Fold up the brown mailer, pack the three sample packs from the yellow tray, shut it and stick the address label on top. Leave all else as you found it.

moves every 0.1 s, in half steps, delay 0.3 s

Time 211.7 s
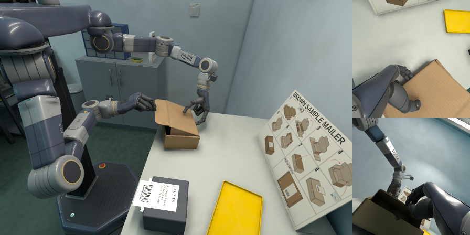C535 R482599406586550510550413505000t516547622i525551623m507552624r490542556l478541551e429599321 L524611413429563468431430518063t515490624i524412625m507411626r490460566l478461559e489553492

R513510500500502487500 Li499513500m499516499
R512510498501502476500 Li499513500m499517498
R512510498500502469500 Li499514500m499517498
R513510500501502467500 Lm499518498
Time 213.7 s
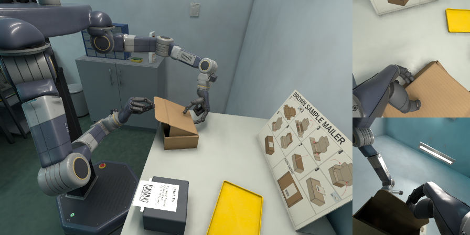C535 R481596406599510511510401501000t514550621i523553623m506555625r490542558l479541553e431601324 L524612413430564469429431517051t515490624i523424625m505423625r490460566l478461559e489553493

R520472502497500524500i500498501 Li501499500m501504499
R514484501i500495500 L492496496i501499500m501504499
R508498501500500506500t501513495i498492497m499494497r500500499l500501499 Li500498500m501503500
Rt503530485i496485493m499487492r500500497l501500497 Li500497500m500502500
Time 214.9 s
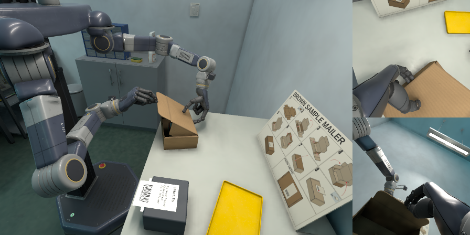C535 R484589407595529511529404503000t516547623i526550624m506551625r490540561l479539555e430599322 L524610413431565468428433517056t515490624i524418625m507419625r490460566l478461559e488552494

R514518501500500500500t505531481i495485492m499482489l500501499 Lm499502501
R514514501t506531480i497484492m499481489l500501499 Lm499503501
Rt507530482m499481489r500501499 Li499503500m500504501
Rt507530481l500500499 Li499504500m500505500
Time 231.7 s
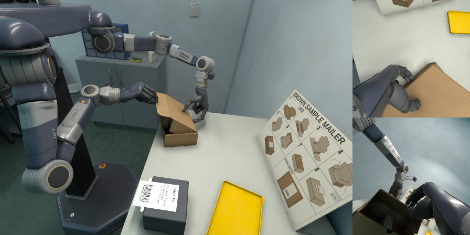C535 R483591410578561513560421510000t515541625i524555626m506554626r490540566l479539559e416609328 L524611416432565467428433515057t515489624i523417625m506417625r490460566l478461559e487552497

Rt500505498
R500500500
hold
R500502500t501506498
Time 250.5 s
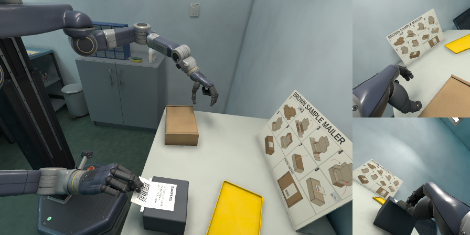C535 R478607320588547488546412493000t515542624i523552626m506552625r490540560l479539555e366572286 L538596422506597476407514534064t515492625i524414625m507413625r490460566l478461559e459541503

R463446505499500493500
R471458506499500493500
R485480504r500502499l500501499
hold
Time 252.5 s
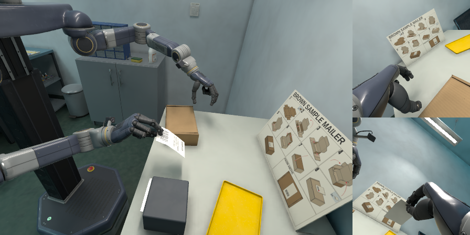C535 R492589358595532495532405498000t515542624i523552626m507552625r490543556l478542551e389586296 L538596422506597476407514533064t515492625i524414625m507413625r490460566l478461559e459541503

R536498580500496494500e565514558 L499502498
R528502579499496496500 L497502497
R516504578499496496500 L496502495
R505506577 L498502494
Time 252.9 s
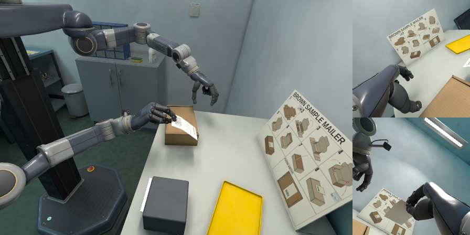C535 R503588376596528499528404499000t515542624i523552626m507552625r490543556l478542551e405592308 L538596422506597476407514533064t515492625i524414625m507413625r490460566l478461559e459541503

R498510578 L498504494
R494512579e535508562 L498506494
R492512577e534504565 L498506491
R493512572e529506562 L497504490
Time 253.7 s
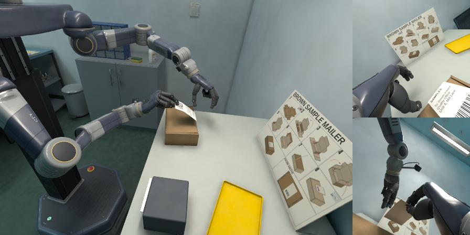C535 R506593410597526501526403500000t515542624i523552626m507552625r490543556l478542551e422597335 L538599420506597476407514533064t515492625i524414625m507413625r490460566l478461559e460542501

R490530498 L484510475
R489528499 L482512476e507502489
R487526500 L482512476e510502484
R489524499 L483512477e507504489
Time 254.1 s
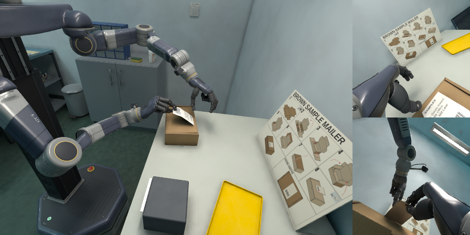C535 R504601411597526501526403500000t515541624i525551626m506552625r490543556l478542551e420599337 L536601414506597476407514533064t515492625i524414625m507413625r490460566l478461559e462542498

R493514498 L487518485e507508489
L491526489
L494532492
L493528495
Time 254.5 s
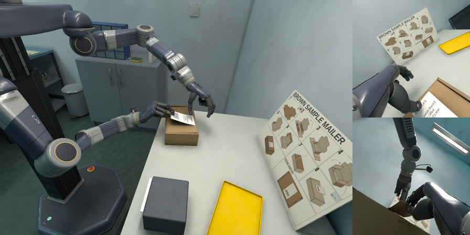C535 R502607411597526501526403500000t515541624i525551626m506552625r490543556l478542551e419601338 L533604409506597476407514533064t515492625i524414625m507413625r490460566l478461559e464543496

L495516497
hold
hold
Lt500501500
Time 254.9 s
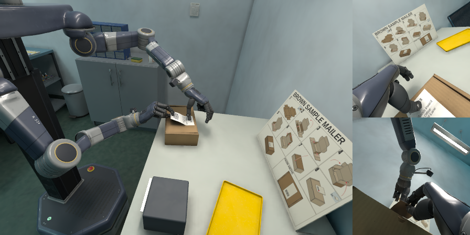C535 R502607411597526501526403500000t515541624i525551626m506552624r490543556l478542551e419602338 L532610408506597476407514533064t515493625i524414625m507413625r490460566l478461559e464546495

hold
hold
hold
R497498497
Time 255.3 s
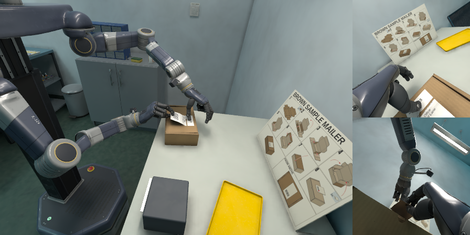C535 R502607411597526501526403500000t515541624i525552626m506552624r490543556l478542551e419602338 L532610408506597476407514533064t515492624i524414625m507413625r490460566l478461559e464546495

hold
hold
L497504500t500502500
L497508500
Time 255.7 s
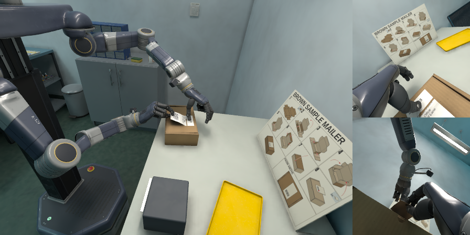C535 R502607411597526501526403500000t515541624i525552626m506552624r490543556l478542551e419602338 L532610408506597476407514533064t515492624i524414625m507413625r490460566l478461559e464546495

L497514500
L497520500
L497524500
L497526500
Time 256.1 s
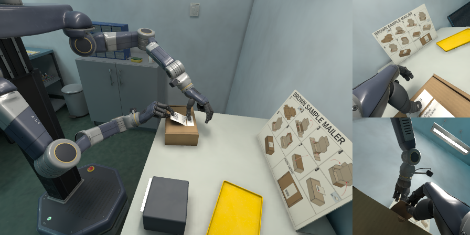C535 R502607411597526501526403500000t515541624i525552626m506552624r490543556l478542551e419602338 L532610408506597476407514533064t515493624i524414625m507413625r490460566l478461559e464546495

L497528500
hold
hold
Rt500507497i498495498m500497498 L497528500
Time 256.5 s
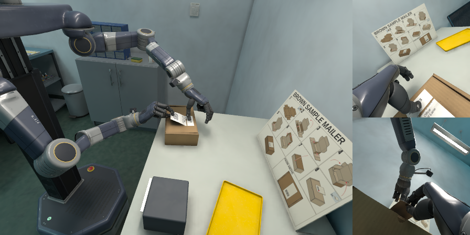C535 R502607411597526501526403500000t515541624i525552626m506552624r490543556l478542551e419602338 L532610408505597476407513533064t515492624i524414625m507413625r490460566l478461559e465547494

Rt500499500i500499500m500499500
Rt500499500i500502500m500502500 Lt501503501
Rt500498500i500503500m500503500
Rt500497500i500505500m500505500
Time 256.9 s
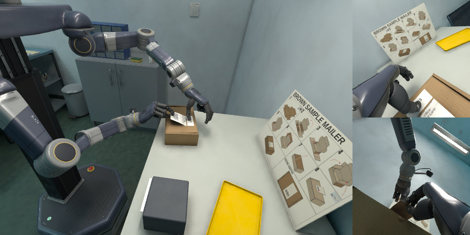C535 R502607411597526501526403500000t515541624i524552626m506552624r490543556l478542551e419602338 L532610407504597476407512534063t515492624i524414625m507413625r490460566l478461559e465547494

Rt500493500i500510500m500507500r500499502l500499501
Rt500492500m500506501r500497503l501498505
Rt500492500i499505500m500504501r500498506l500499503 Lt502504500
Rt500494500r500499504l501499505
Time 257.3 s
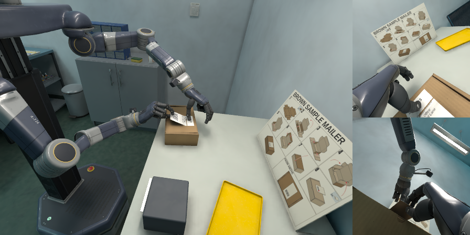C535 R501607410597525501525403500004t515537624i525556626m506556624r490543556l478542551e419602338 L532610407504597476407512534063t514492624i524414625m507413625r490460566l478461559e465547494

Rm500501500l500499504
R496500498500500503500t499498500r500500502 Lt502504501
R489498499500500506500r500500502l500500502 Lt502504501
R483498499501500507500t499501500r500500502
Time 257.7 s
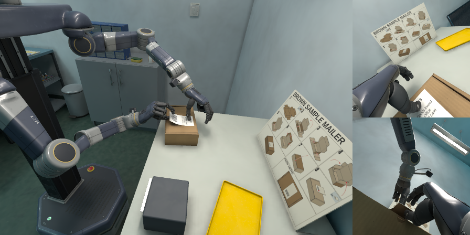C535 R501607410597526501526403500019t515528624i524562626m506561625r490540562l479540556e419602338 L532610407504597476407512534064t515492624i524414625m507413625r490460566l478461559e465547494

R479496500501500507500t499502500r500500502l501500501
R477496501500500506500t499504500r500500502
R480496501500500506500t500505499
R484498500501500504500t500506499 Lt498499500
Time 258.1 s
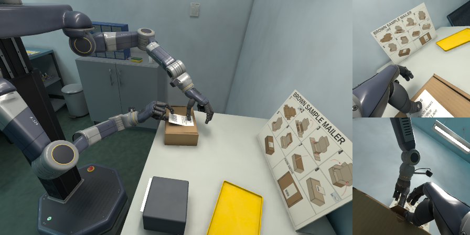C535 R500607410596530501530404500022t515525625i524562626m506562625r490540564l478540559e418602337 L532610407504597476407512534066t516494625i524414625m507413625r490460566l478461559e465546494

R486498502501498504500t500506499 Lt496497500
R484496503501498504500 L500528503t495496500
R483494501500500506500t500505499 Lt495495501
R483496501500500506500t500505498 Lt494493501
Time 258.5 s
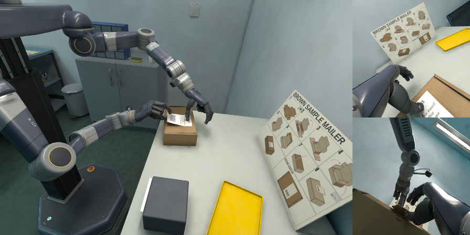C535 R497607410594533500533406500019t515528625i524562626m506562625r490540565l479539559e416603336 L532610407503597476407512534070t519498624i524414625m507413625r490460566l478461559e465547494

R483496501501498504500t500505498 L498528504t493491501
R493498498t500501500e500496497 Lt493491500
R500500500500500503500t500498501 Lt493491500
Lt493491500
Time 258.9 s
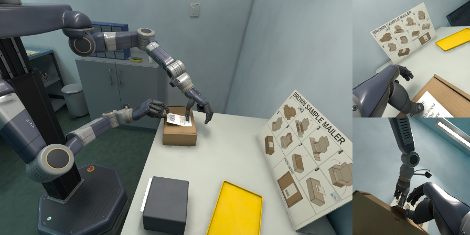C535 R494606410593536501536407500014t515533624i524562626m506562625r490540566l479539559e415604335 L531610407503597476406512534069t518498624i524414625m507413625r490460566l478461559e465547494

L504532505t493490500
L504530505t493490500
Lt493489500
R504502499 Lt493489500
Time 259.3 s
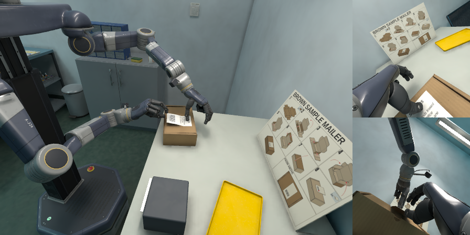C535 R494606410593537501537407501015t515532624i524562626m506562625r490540566l479539559e415603334 L531610407503597476406512533068t517496624i524414625m507413625r490460566l478461559e465547494

R507504499
R507504499 Lt493488500
hold
Lt492487500
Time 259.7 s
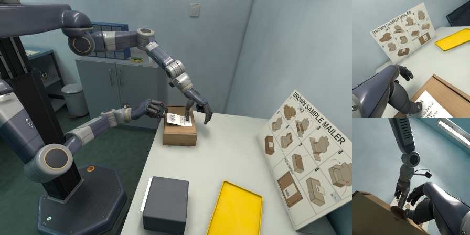C535 R494606410593537501537407500015t515532624i524562626m506562625r490540566l479539559e415603334 L531610407503597476406511533067t516495624i524414625m507413625r490460566l478461559e465547494

hold
Lt492486500
hold
hold
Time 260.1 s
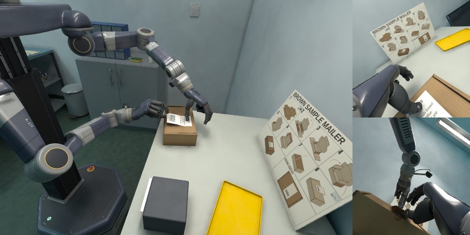C535 R494606410593537501537407500015t515532624i524562626m506562625r490540566l479539559e415603335 L530610407503597476406511533067t516495624i524414625m507413625r490460566l478461559e465547494

Lt493486499
hold
Lt493485499
hold
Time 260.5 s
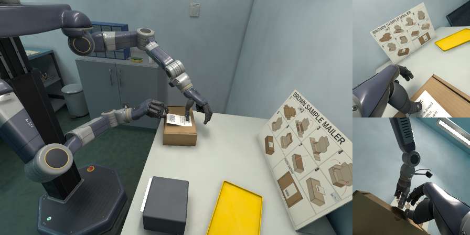C535 R494606410593537501537407500015t515532624i524562626m506562625r490540566l479539559e415603335 L530610407503597476406511533066t515495624i524414625m507413625r490460566l478461559e465547494

hold
Lt493485500
Lt493484500
hold
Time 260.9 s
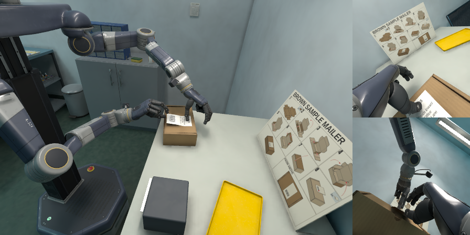C535 R494606410593537501537407500015t515532624i524562626m506562625r490540566l479539559e415603335 L530610407503597476406511533066t515494624i524414625m507413625r490460566l478461559e465547494

hold
Lt493484499
hold
hold
Lt493484499
hold
Lt493484499
hold
hold
Lt493483498
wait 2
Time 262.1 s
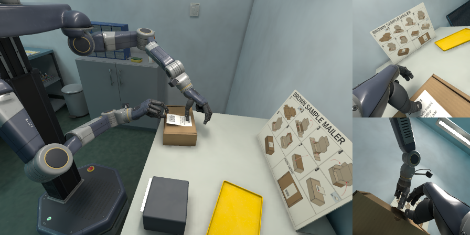C535 R494606410593537501537407501015t515532624i524562626m506562625r490540566l479539559e415603335 L530610407503597476406511533065t515494624i524414625m507413625r490460566l478461559e465547494

hold
Lt493483499
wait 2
R491488487502502514500 L511510507t498485500i500508500m500508500
R480472473501502528500 L508490506499498493500t500485500i500512500m500512500
R478466458499500530500 L498478504498496494500t501488500i500512500m500512500
R480466449499498524500e479488450 L479470502499494498500t501492500i500512500m500512500e493482511
R488468437500496521500e479478439 L461476504501490502500t501497500i500502500m500502500e495480510
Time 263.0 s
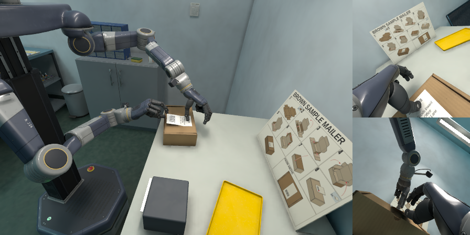C535 R493605409591541501541409500015t515532624i524562626m506562625r490540566l479539559e414604333 L530610407503597477406511533057t514488624i524416625m507415625r490460566l478461559e465546494

R499472425499496517500e476472431 L453488503501486504500t500501500i500503500m500502500e495488507
R504478418500494516500e470466428 L453496503502484506500t500499500i500503500m500502500e497492505
R507478415500494516500e468458425 L454498505502484506500t501490497i499508498m499507498r500500498l501500498e497492503
R508478414499496514500e468450428 L451498505502484509500t500498500i500502500m500501500r500500501l501500500e498492501
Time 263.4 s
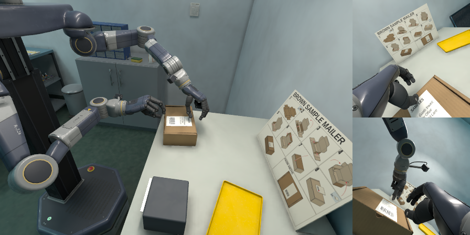C535 R490599398581559501559419501016t515532624i524562626m506562625r490540566l479539559e409602322 L527606408504597477405511528030t515475624i524430626m507430625r490460566l478461559e464544496

R507476415499496514500e467442431 L451498505502484509500t501492498i500504499m500504499r500500499l500500499e500492500
R507476415499494514500e466434432 L456500503502488506500t500504502i500498501m500499501r500500501l500500501e500494497
R506478421500496513500e470432439 L463506503502490506500t500497500i500502500m500503500r500500499l500499500
R504488452501498510500e482454463 L470512502501492504500t499505502i500497501m500499501r500500501l500500501
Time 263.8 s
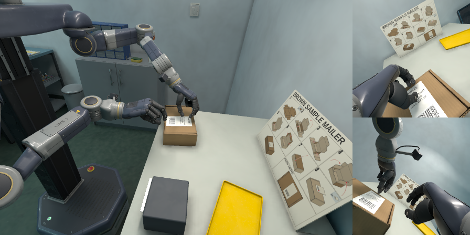C535 R492595380574568504567426504016t515532624i524562626m506562625r490540566l479539559e402593306 L517605409502598478402506516021t515470623i523435625m506433624r490460565l479461559e462542498

L479518500500496503500
R500500500500500500500 L486524502t500503500
L490524501501500502500t500501500m500499500
L493516501
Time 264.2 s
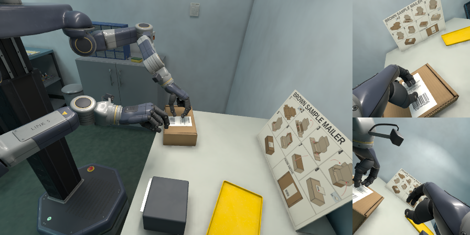C535 R493591365567574506574433506016t515532624i524562626m506562625r490540566l479539559e396580294 L509606410500598479400502508021t515470624i523435625m506434625r490460565l479460559e462541498

hold
hold
hold
hold
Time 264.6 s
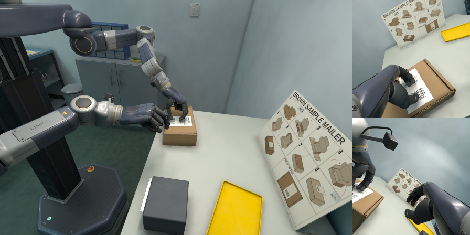C535 R493591365567574506574433507016t515532624i524562626m506562625r490540566l479539559e396580294 L507611410499598480400501507026t515474625i523433626m506433625r490460566l478461560e463544498

R496498501
hold
R496498501
hold
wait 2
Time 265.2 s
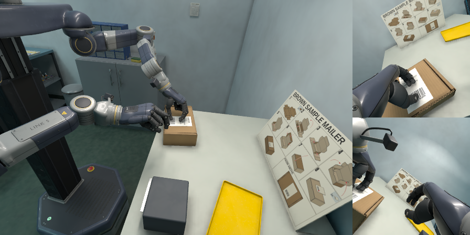C535 R493590365567574506574433506016t515532624i524562626m506562625r490540566l479539559e396580294 L507611410499598480400501507026t515474625i523433626m506433625r490460566l478461560e463544498

L500504500
L500510500
L497514500
L496516501m500498502
L496518501m500497503
L496520501
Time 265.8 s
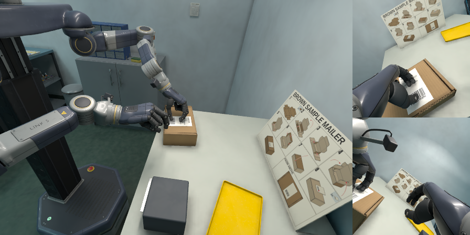C535 R493590365567574506574433506016t515532624i524562626m506562625r490540566l479539559e396580294 L507612410500598479400501507025t515474625i523433626m506434624r490460566l478461560e463545497

Lm500496504
Lm500495504
hold
Lm500494504
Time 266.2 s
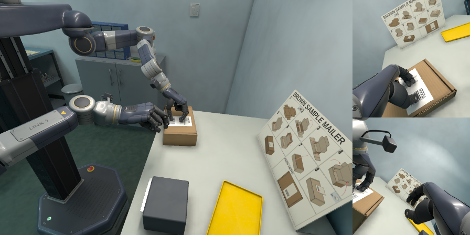C535 R492590365567574506574433506016t515532624i524562626m506562625r490540566l479539559e396580294 L508612410501598479400502507025t515474625i523433626m506435623r490460566l478461560e463545497

L500500500500500500500t500501499i500498499m500491504
L497492503500500503500t500511499i500490500m499481504
L494484505t500513500i500487500m499476502
L490472522501500502500m499479500
L487460540504504499500i500496500m500496499e476468533
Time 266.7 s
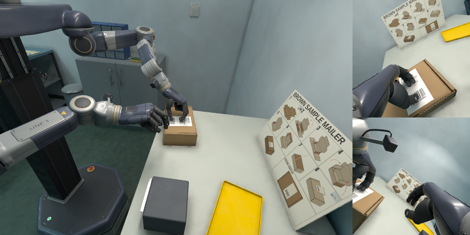C535 R493591365567574506574433506016t515532624i524562626m506562625r490540566l479539559e396580294 L508611410501598480400503507028t515475624i523431625m506432626r490460566l478461560e463545497

L485458563506506498500t500501500m501506499e460458549
L482460581507506496500m501509499e445458559
L480462588509506495500e435466563
L480464588509508495500e426490568
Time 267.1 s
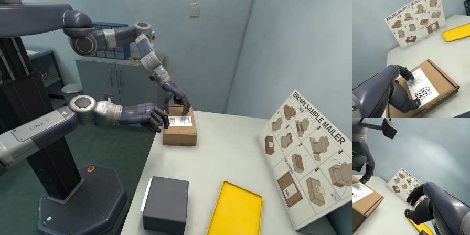C535 R493590365567574506574433506016t515532624i524562626m506562625r490540566l479539559e396580294 L506605416500598482400502509056t515487624i524420625m505412626r490460566l478461560e460541502

L482464586509508495500e422498563
L482464586509508495500e419486553
L480464588509508495500e413476545
L480464588509508495500e409476538
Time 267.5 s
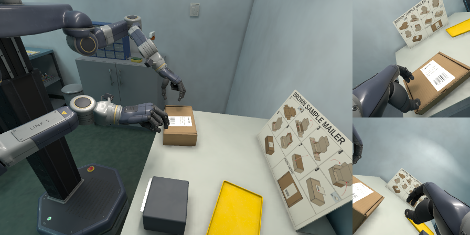C535 R493590365567574506574433506016t515532624i524562626m506562625r490540566l479539559e396580294 L502597435503599488401505515052t515487624i524420626m506419626r490460566l478461560e445534516

L482464586510506497500e412490533
L482464584509506498500e418518530
L485476557506506498500
hold
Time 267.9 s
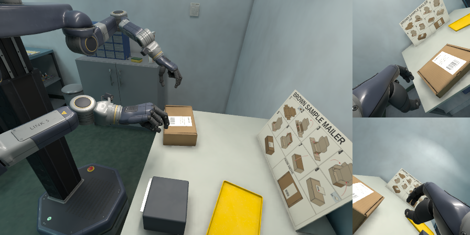C535 R493590365567574506574433506016t515532624i524562626m506562625r490540566l479539559e396580294 L498589455507600495402508521052t515487624i524420626m506419626r490460566l478461560e426530526

L498500501
hold
hold
hold
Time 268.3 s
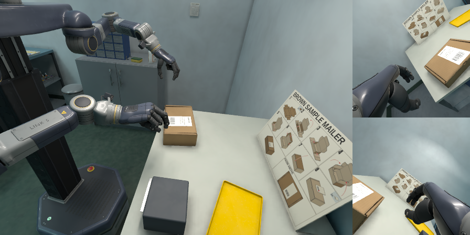C535 R493590365567574506574433507016t515532624i524562626m506562625r490540566l479539559e396580294 L496585465508600498403508524052t515487624i524420626m506419626r490460566l478461560e413533531

hold
hold
hold
hold
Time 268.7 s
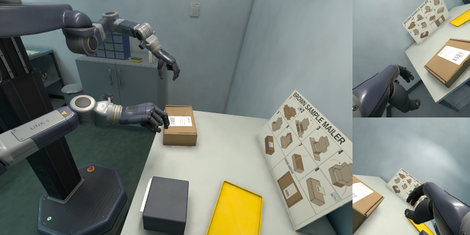C535 R493590365567574506574433507016t515532624i524562626m506562625r490540566l479539559e396580294 L496585465508600498403508524052t515487624i524420626m506419626r490460566l478461560e413533531

hold
hold
hold
hold
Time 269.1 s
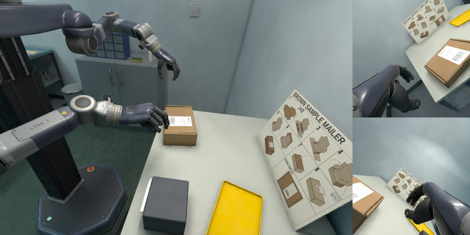C535 R493590365567574506574433506016t515532624i524562626m506562625r490540566l479539559e396580294 L496585465508600498403508524052t515487624i524420626m506419626r490460566l478461560e413533531

hold
hold
hold
hold
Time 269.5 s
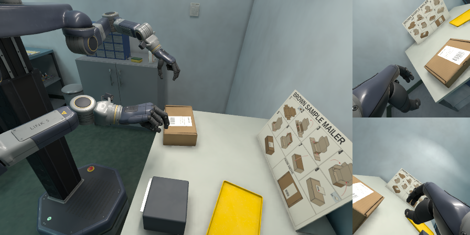C535 R493590365567574506574433507016t515532624i524562626m506562625r490540566l479539559e396580294 L496585465508600498403508524052t515487624i524420626m506419626r490460566l478461560e413533531

done
